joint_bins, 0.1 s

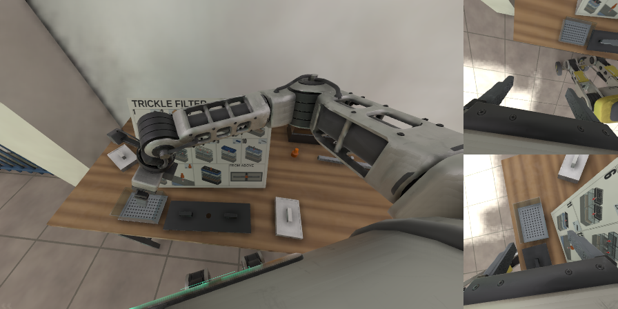R joints 76 7 -91 104 -117 67 30, 357 136 139, 16 41 -90, 94 -35 0, 103. L joints 121 98 -93 128 -75 114 10, 260 391 302, 0 0 -100, -40 -91 0, 104. Torso joints 426. Base. Head -15 52. Camera 113 -19 512, 59 -16 -79, -26 -97 0

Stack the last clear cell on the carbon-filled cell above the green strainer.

123 117 125 114 122 123 128 240 128 128 128 128 128 128 128 242 128 128 128 128 128 128
